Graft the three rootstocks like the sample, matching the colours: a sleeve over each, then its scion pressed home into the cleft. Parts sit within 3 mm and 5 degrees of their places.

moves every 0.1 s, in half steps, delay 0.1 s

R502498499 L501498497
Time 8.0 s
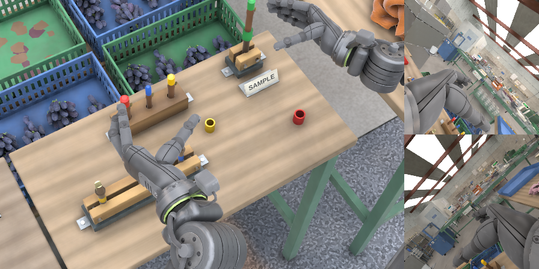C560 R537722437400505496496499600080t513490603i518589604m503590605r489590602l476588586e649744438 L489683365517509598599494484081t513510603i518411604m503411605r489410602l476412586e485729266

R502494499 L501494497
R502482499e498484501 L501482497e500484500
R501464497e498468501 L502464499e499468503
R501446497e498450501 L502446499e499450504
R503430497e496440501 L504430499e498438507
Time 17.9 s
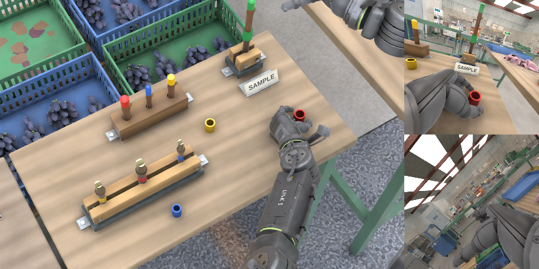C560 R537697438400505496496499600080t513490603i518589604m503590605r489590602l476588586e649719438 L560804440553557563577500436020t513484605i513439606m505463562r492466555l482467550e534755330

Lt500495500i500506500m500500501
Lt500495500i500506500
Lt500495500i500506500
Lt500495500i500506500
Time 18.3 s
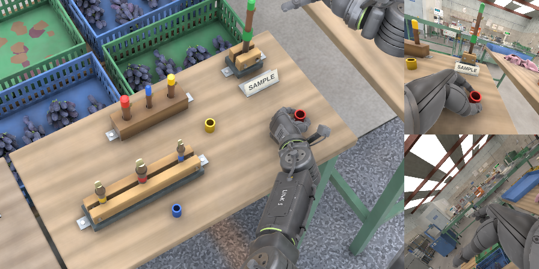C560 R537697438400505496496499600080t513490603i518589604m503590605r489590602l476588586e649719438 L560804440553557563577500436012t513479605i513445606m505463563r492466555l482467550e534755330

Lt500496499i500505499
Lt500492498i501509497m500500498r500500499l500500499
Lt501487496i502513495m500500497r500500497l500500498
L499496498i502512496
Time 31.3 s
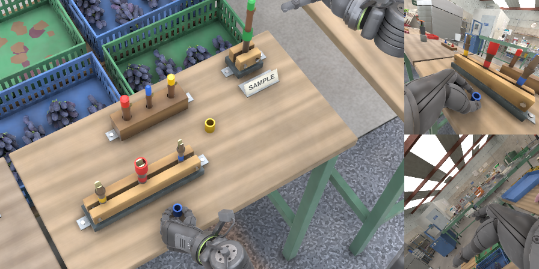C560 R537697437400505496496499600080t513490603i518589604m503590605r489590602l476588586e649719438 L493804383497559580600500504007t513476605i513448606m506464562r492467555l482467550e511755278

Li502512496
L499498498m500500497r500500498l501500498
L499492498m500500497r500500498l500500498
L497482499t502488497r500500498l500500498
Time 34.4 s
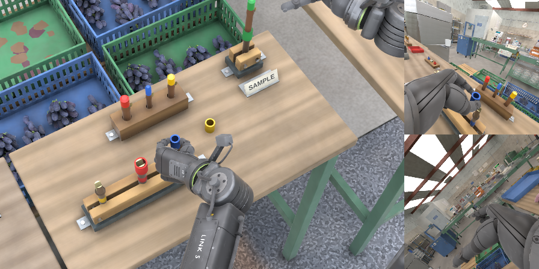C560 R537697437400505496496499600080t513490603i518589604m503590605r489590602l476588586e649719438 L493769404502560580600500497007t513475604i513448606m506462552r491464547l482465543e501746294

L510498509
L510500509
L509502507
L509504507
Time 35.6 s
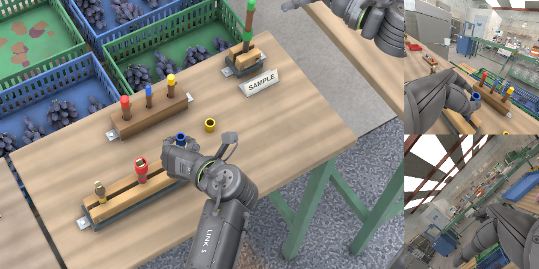C560 R537697437400505496496499600080t513490603i518589604m503590605r489590602l476588586e649719438 L495773407502560580600500497007t513475604i513448606m506462552r491464547l482465543e503748297

L501514497
L501514497
L501514497
L501514497
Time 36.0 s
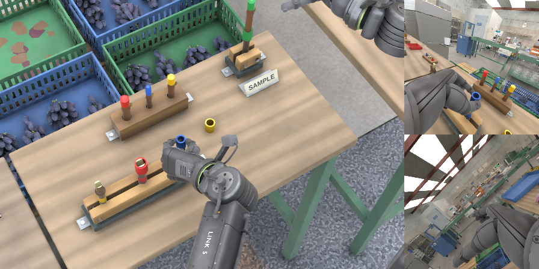C560 R537697437400505496496499600080t513490603i518589604m503590605r489590602l476588586e649719438 L495776407502560580600500497007t513475604i513448606m506462552r491464547l482465543e504749297

L501514497
L499514498
L499512498
hold
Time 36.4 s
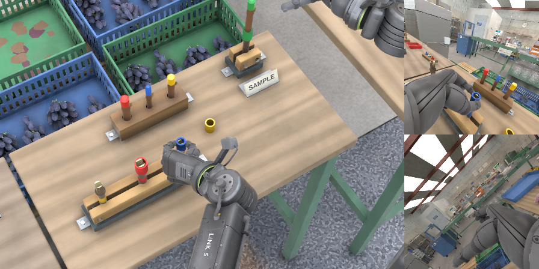C560 R537697437400505496496499600080t513490603i518589604m503590605r489590602l476588586e649719438 L495778407502560580600500497007t513475604i513448606m506462552r491464547l482465543e505750297

hold
hold
L501498497t500491498i501509497
L501494497t500497499i500503499
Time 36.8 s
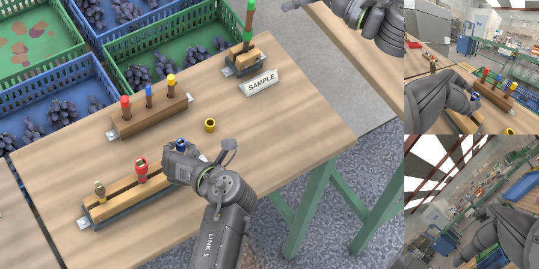C560 R537697437400505496496499600080t513490603i518589604m503590605r489590602l476588586e649719438 L495778407502560580600500497007t513475604i513448606m506462552r491464547l482465543e505750297

L502482493t500501500i500499500
L504470492t500501500i500499500e487488498
L515462501500498500500t500502500i500498500
L531464515498496501500t500502500i500498500
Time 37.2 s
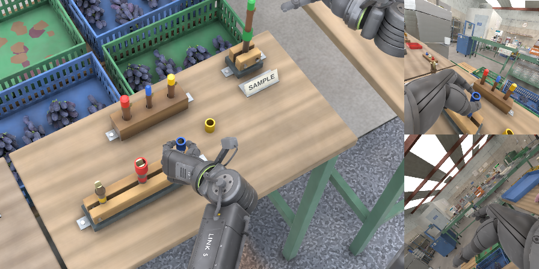C560 R537697437400505496496499600080t513490603i518589604m503590605r489590602l476588586e649719438 L495775406502560580600500498010t513477605i513446606m506462552r491464547l482465543e503749297

L552480535496494499500t500505500i500494500m500500502r500500501l500500501
L570498550496492499500t500507500i500492499m500501505r500501504l500501503
L575530552494490500500i501495498m500502506r500501503e552524577
L568560549494488500500i500497499m500501506r500501505l501501504e559526573
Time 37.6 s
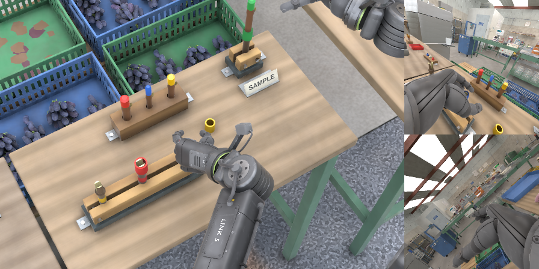C560 R537697437400505496496499600080t513490603i518589604m503590605r489590602l476588586e649719438 L504774413499562579600500501020t513483605i513437605m506464557r492465550l482466545e508751306

L551588544493486498500i500501500m499500505r500501504l501501503e561524568
L535604541493486498500r500501504l501501503e565524564
L524602540493488498500m500499502r500500502e561516561
L516588541494492500500r500500502
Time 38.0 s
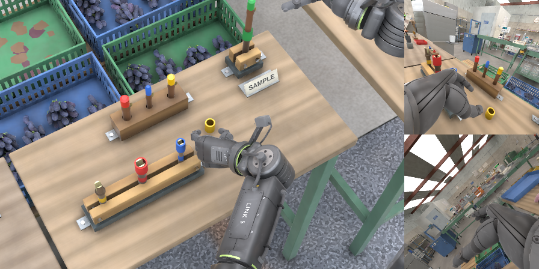C560 R537697437400505496496499600080t513490603i518589604m503590605r489590602l476588586e649719438 L510789420494565576600499509021t513484605i513437605m505464561r492466554l482467549e518755316

L511566537496494501500m500500501r500500501l500500501
L506544530
L502524518
hold
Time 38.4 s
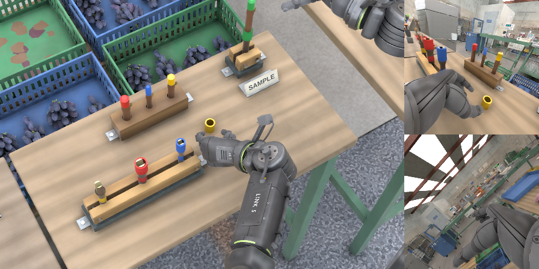C560 R537697438400505496496499600080t513490603i518589604m503590605r489590602l476588586e649719438 L512798425491566575599500511021t513484605i513438605m505464562r492466555l482467550e524755323

hold
hold
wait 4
L499502504
L498508511
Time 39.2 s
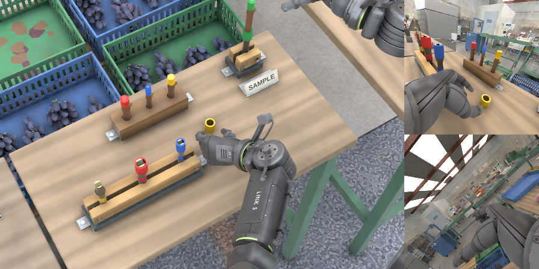C560 R537697438400505496496499600080t513490603i518589604m503590605r489590602l476588586e649719438 L512798426491566575599500511021t513484605i513438605m505464562r492466555l482467550e525755323

L496518525499500498500e511484538
L493524536e514472552
L494526538e516468558
L494522532e518472551
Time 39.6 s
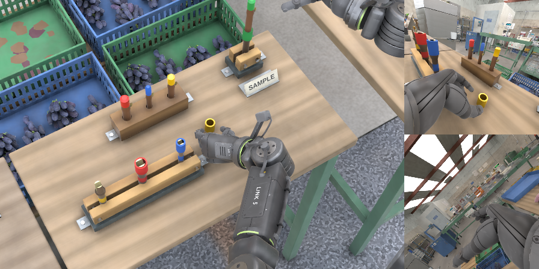C560 R537697437400505496496499600080t513490603i518589604m503590605r489590602l476588586e649719438 L511801430492566574599500511021t513484605i513438605m505464562r492466555l482467550e527752330

L496512518e512482536
L497504510e507490521
hold
hold
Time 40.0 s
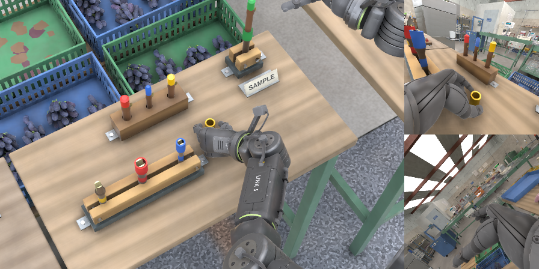C560 R537697438400505496496499600080t513490603i518589604m503590605r489590602l476588586e649719438 L510804434492566574599500511021t513484605i513438605m505464562r492466555l482467550e528750334

hold
hold
Lt500495500i500505500
hold
Lt500495500
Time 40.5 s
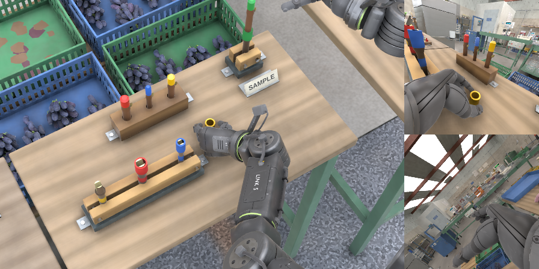C560 R537697438400505496496499600080t513490603i518589604m503590605r489590602l476588586e649719438 L510804434492566574599499511016t513481605i513441605m505464562r492466555l482467550e528750334

Lt500496500i500505500
Lt500496500
Lt500496500i500505500
Lt500496500i500505500
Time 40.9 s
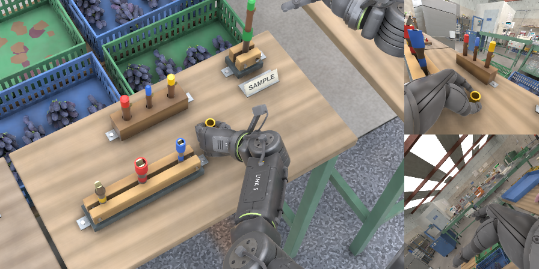C560 R537697438400505496496499600080t513490603i518589604m503590605r489590602l476588586e649719438 L510804434492566574599499511010t513477605i513445606m505464562r492466555l482467550e528750334

Lt500498499i500503499
Lt500493498i501507498m500500499r500500499l500500499
Lt501489496i502511496m500500497r500500497l501500498
L501492497t501488497
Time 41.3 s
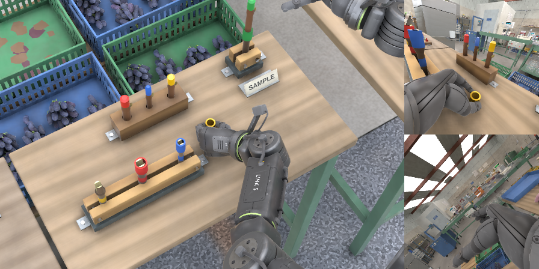C560 R537697438400505496496499600080t513490603i518589604m503590605r489590602l476588586e649719438 L510804434492566574599499511008t513476604i513446605m505464561r492466554l482467549e528750334

L501484496501500502500t501488497i502512497m500500497l501500498
L500466494m500500497r500500498l500500498e481494494
L499446492r500500498l500500498e467488490
L494424483m500500497r500500498l500500498e450486479
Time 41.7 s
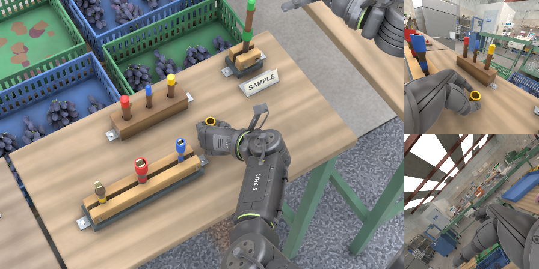C560 R537697438400505496496499600080t513490603i518589604m503590605r489590602l476588586e649719438 L511800433491566574599500511008t513476604i513446606m505464558r492466552l482467547e526749333

L486404471500498500500e440486466
L478390455m500500497r500500498l500499498e431486454
L469382441e425482443
L459384425500498500500e422478434
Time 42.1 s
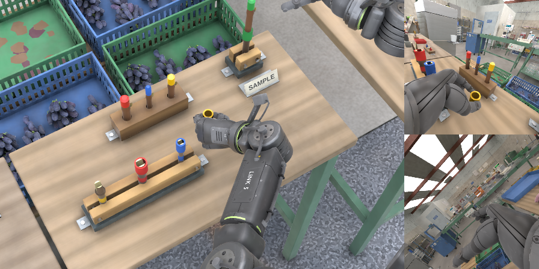C560 R537697438400505496495499600080t513490603i518589604m503590605r489590602l476588586e649719438 L508785428491566574599500512008t513476604i513446606m505463554r492467550l482467544e516747326

L450390416m500499498r500499498l500499499e429484423
L441402408502496499500e459510411
L430416401e485534402
L419432395501496502500e494536396
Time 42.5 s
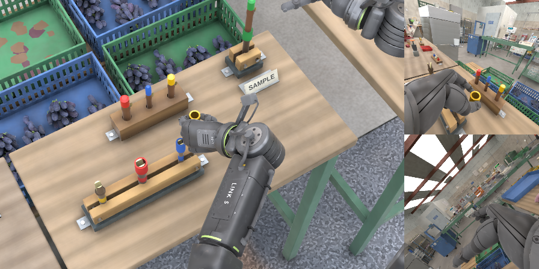C560 R537697438400505495495499600080t513490603i518589604m503590605r489590602l476588586e649719438 L499769415491566574599499513008t513476604i513446606m505463553r492466548l482466543e507747313

L408448392501496502500e482518392
L401468392t502489497r499499499l500499499e469496392
L394486395501496502500e463482392
L391504400e466474395
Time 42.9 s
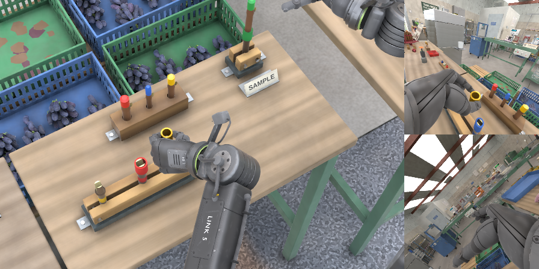C560 R537697437400505496495499600080t513490603i518589604m503590605r489590602l476588586e649719438 L484763399489566574599500515009t513476604i513447606m505463553r491465547l482465543e503749297

L389520405e472472402
L392528415501496502500e479472414
L397534423
L409528434
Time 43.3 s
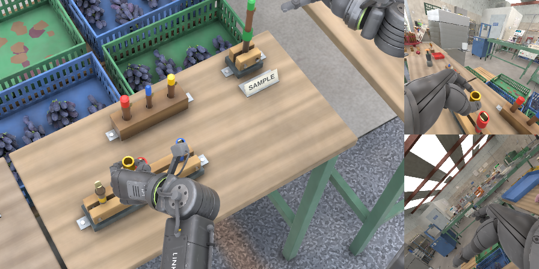C560 R537697437400505496495499600080t513490603i518589604m503590605r489590602l476588586e649719438 L467766386488566574599500516009t514476604i513447606m505463553r491465547l482465543e499744282

L421522443500498500500
L439512451
L455502461
L469496473
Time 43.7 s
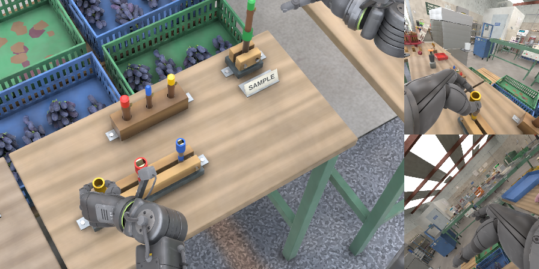C560 R537697437400505496496499600080t513490603i518589604m503590605r489590602l476588586e649719438 L456769378487566574599500517009t514476604i513447606m505463553r491465547l482465543e498742275

hold
hold
L499498496
L501498497
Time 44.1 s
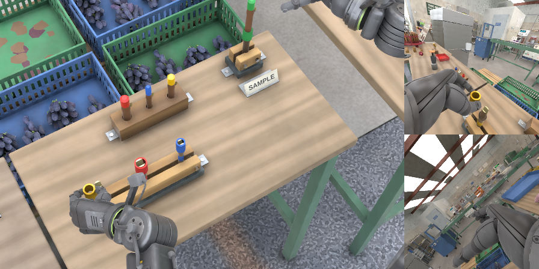C560 R537697437400505496496499600080t513490603i518589604m503590605r489590602l476588586e649719438 L454769377487566574599500517009t514476604i513447606m505463553r491465547l482465543e498741274

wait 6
L503498501
L504500505
L505500509
L506500511
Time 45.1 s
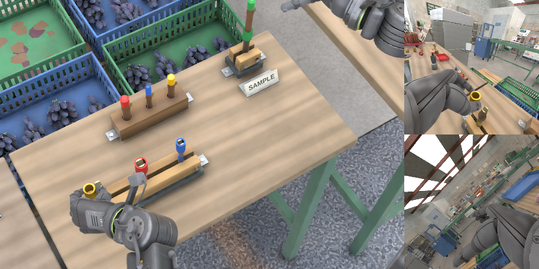C560 R537697437400505496496499600080t513490603i518589604m503590605r489590602l476588586e649719438 L454769377487566574599500517009t514476604i513447606m505463553r491465547l482465543e498741275

L506500513
L506498513
L506498513e496498514
L506498513
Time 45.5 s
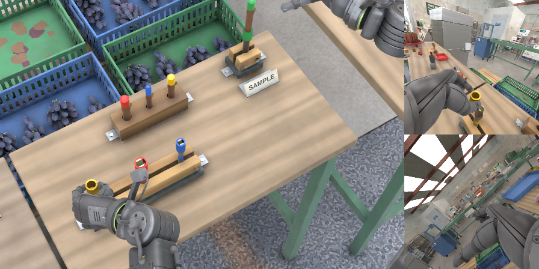C560 R537697437400505496496499600080t513490603i518589604m503590605r489590602l476588586e649719438 L455769380487566574599500517009t514476604i513447606m505463553r491465547l482465543e498742277

L506500513
L506500513
L506500513
L506500513
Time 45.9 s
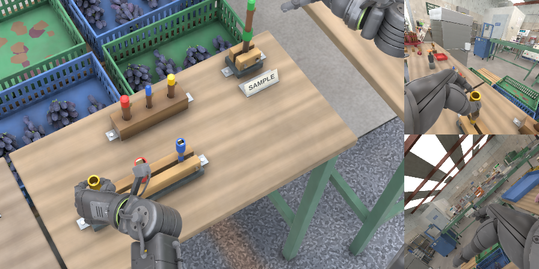C560 R537697437400505496496499600080t513490603i518589604m503590605r489590602l476588586e649719438 L456769382487566574599500517009t514476604i513447606m505463553r491465547l482465543e498742279

L508502510
L507506508
L504510505
L503512501
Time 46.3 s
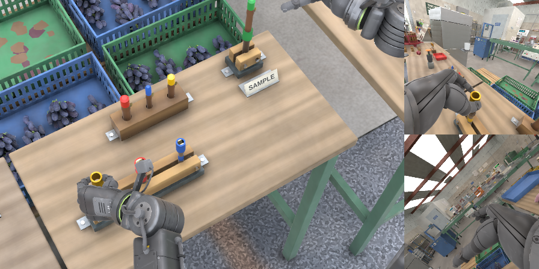C560 R537697437400505496496499600080t513490603i518589604m503590605r489590602l476588586e649719438 L457770383487566574599500517009t514476604i513447606m505463553r491465547l482465543e498743280

L502514499
L502514499
L502514499
L501514497
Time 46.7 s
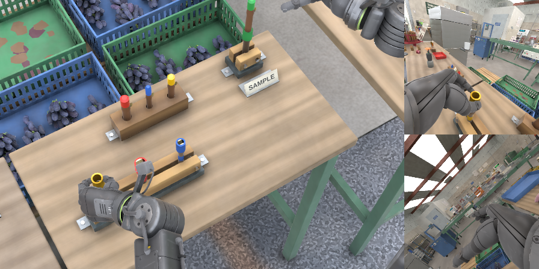C560 R537697437400505496496499600080t513490603i518589604m503590605r489590602l476588586e649719438 L457772384487566574599500517009t514476604i513447606m505463553r491465547l482465543e499744281

L501514497
L501514497
L501514497
L501514497
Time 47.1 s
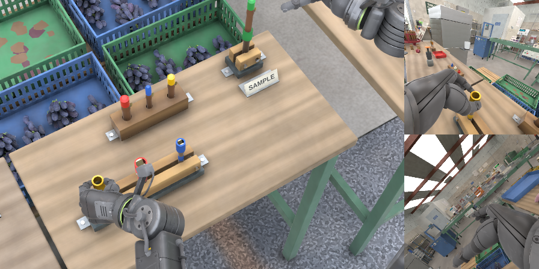C560 R537697437400505496496499600080t513490603i518589604m503590605r489590602l476588586e649719438 L457775384487566574599500517009t514476604i513447606m505463553r491465547l482465543e500744281

L501514497
L502514499
L502514499
L502514499
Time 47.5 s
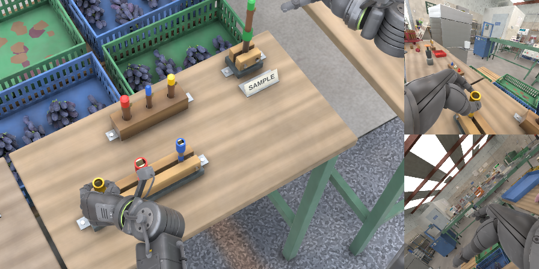C560 R537697437400505496496499600080t513490603i518589604m503590605r489590602l476588586e649719438 L457777384487566574599500517009t514476604i513447606m505463553r491465547l482465543e500745281

L501512497
hold
hold
hold
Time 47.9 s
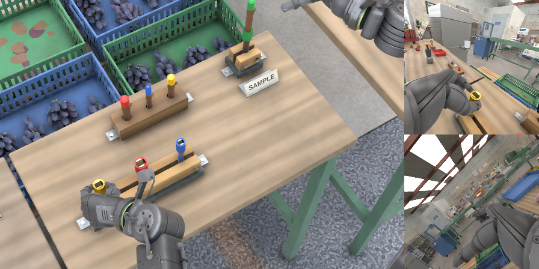C560 R537697437400505496496499600080t513490603i518589604m503590605r489590602l476588586e649719438 L457779384487566574599500517009t514476604i514447606m505463553r491465547l482465543e501746281

L502498499t501492498i501509497r500499500
L501494497t500497499i500503499
L502480495t500501500i500499500r500501500
L504466492i500499500r500501500e487484492
L508456504502502499500t500502500i500498500
L512454523t500503500i500498500
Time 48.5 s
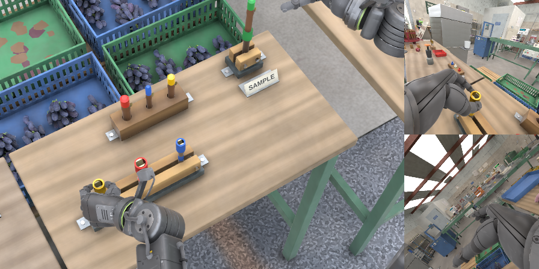C560 R537697437400505496496499600080t513490603i518589604m503590605r489590602l476588586e649719438 L457776383487566574599500517011t514477604i513444606m505463553r491465547l482465543e499744280

L520460559506506500500t500506500i500494500m500500502r500500501l500501501
L525472591509508501500m500501505r500501503
L527486615511510502500t499503500m500500505r500499504l501502504
L529498627513512502500i499499499m500500505r500501505e516512609
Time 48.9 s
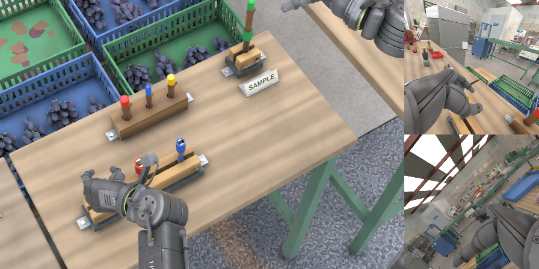C560 R537697437400505496496499600080t513490603i518589604m503590605r489590602l476588586e649719438 L460770392489564576599500514019t514482604i513439606m505463556r491466549l481466543e500745289

L529506632513512502500m500500505l501501505e520506614
L525514627513512502500r500501503e524502612
L520520614511510501500m500500503l500500503e528500607
L515524598509508501500r500500502e529496596
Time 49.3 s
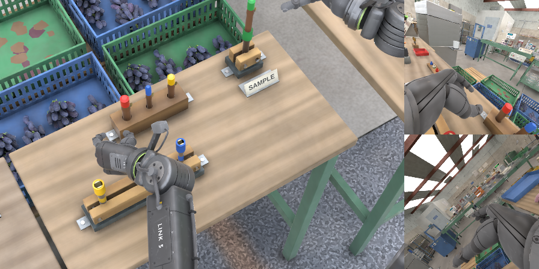C560 R537697437400505496496499600080t513490603i518589604m503590605r489590602l476588586e649719438 L464771413494559581600500508019t513483604i512438605m505463561r491466553l482467549e503746306

L511524575m500500501
L505522551504504501500
L502514529r500500501
hold
